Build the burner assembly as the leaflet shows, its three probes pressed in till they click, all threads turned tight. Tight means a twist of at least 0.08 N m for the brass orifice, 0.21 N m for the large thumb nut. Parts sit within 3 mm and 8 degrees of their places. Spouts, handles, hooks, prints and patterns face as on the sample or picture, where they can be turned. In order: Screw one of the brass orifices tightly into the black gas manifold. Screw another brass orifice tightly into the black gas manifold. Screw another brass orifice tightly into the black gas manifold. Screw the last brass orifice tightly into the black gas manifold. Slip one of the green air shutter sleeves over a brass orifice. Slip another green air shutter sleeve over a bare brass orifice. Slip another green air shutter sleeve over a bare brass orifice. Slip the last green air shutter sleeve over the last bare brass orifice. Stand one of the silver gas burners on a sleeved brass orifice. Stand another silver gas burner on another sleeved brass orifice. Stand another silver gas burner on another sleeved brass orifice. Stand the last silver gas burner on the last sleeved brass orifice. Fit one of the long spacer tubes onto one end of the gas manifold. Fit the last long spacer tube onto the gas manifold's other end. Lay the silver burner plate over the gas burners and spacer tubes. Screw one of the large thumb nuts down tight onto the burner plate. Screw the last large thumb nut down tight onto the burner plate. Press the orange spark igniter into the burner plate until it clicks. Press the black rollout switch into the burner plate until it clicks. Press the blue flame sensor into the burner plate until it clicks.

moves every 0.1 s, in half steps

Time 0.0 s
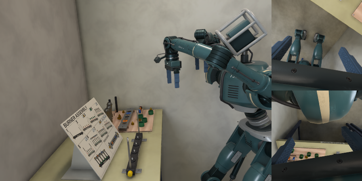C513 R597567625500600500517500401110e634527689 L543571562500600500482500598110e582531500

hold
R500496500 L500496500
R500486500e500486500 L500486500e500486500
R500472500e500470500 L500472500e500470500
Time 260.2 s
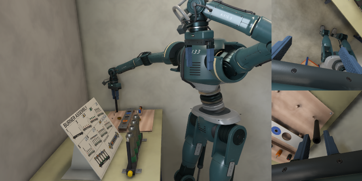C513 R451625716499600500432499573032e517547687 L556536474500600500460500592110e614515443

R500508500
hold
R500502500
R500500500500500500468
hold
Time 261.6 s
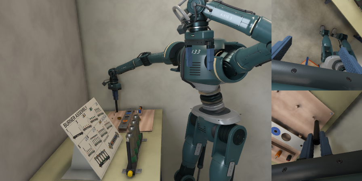C513 R451625716499600500432499573015e517548687 L556536474500600500460500592110e614515443

hold
hold
hold
R500484500
R500464500
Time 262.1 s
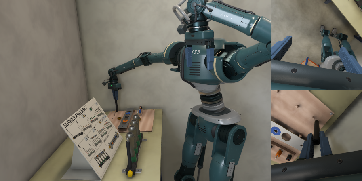C513 R451624716499600500432499573015e517547687 L555536474500600500460500592110e614515443

R500446498
R502436490
R512442464
R523454433
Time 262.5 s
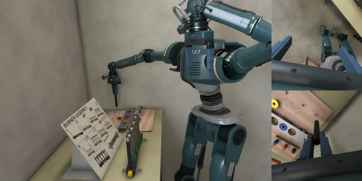C513 R452612712498600500432499573015e523542691 L555536474500600500460500592110e614515443

R529464412
R533468403
R534470401
R534470399
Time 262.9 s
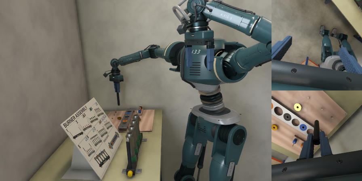C513 R459605692498600501432498573015e533536695 L556536474500600500460500592110e614515443

R535470397
R534472399
R532470399e505506503
R533470397
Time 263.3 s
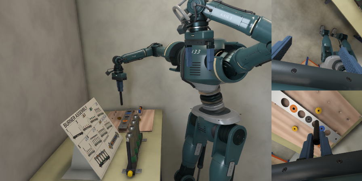C513 R466599674499600500432499573015e537535696 L556536474500600500460500592110e614515443

R533470397
R534472399
R532470399
R532470399
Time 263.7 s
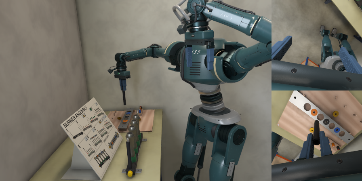C513 R474592649499600500431500573015e533536695 L556536474500600500460500592110e614515443

R532470399
R534470399
R534470399
R534470399
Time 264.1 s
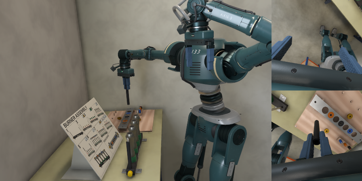C513 R480586630499600500431500573015e521540690 L556536474500600500460500592110e614515443

R532470399
R533470397
R534470399e416512424
R534470399e420502417
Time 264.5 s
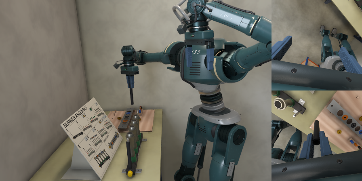C513 R488579605500600500431500573015e503545676 L556536474500600500460500592110e614515443

R531472406e431482420
R526478420e447464431
R517494450e470474459
R509508477e487494483
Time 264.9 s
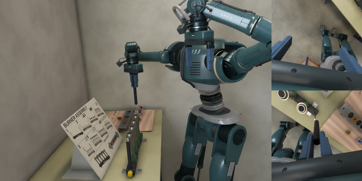C513 R494575589500600500431500573015e492540661 L556536474500600500460500592110e614515443

R503510495e498502498
R500506498
hold
hold
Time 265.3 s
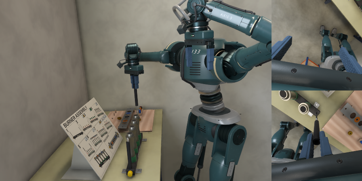C513 R494577588500600499432501573015e492540661 L556536474500600500460500592110e614515443

hold
R498512502
R498526502
R500534500
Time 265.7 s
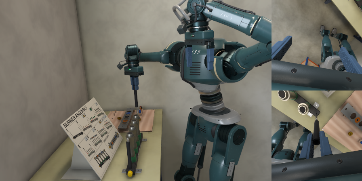C513 R494578588500600499431501573015e492541661 L556536474500600500460500592110e614515443

R500534500
R500530500
R500528500
R500524500
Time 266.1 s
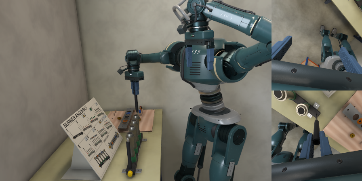C513 R494586588500600499432501573015e493544662 L556536474500600500460500592110e614515443

R500520500
R500512500
hold
hold
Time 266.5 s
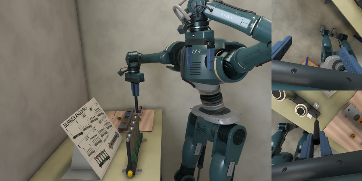C513 R494587588500600499432501573015e493545662 L556536474500600500460500592110e614515443

R500500500
R500494500500500498500
R500500500
R500510500
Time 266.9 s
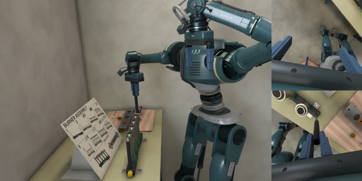C513 R494587588501600499432501573015e493545662 L555536474500600500460500592110e614515443

R500512500
hold
hold
R500502500
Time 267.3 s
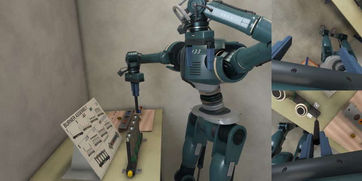C513 R494587588501600499432501573015e493545662 L556536474500600500460500592110e614515443

R500496500
R500492500
R500494500498500500500
R500506500
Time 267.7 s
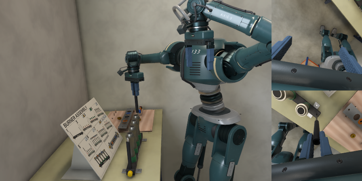C513 R494587588501600499432502573015e493545662 L556536474500600500460500592110e614515443

R500516500
R500514500
hold
hold
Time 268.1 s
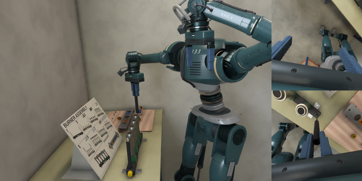C513 R494587588501600499432502573015e493545662 L556536474500600500460500592110e614515443

R500502500
R500496500
R500494500
R500494500502500500500
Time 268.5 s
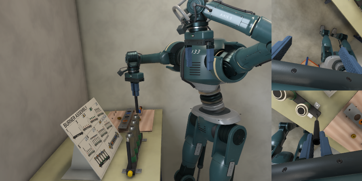C513 R494587588501600499432502573015e493545662 L555536474500600500460500592110e614515443

R500506500
R500516500
R500514502
hold
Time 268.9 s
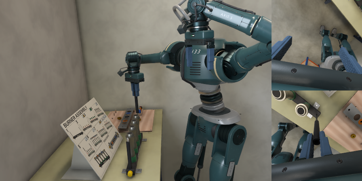C513 R494587588501600499431501573015e493545662 L556536474500600500461500592110e614515443

R500512502500500500500
hold
R500510500
R498504500
R498496500
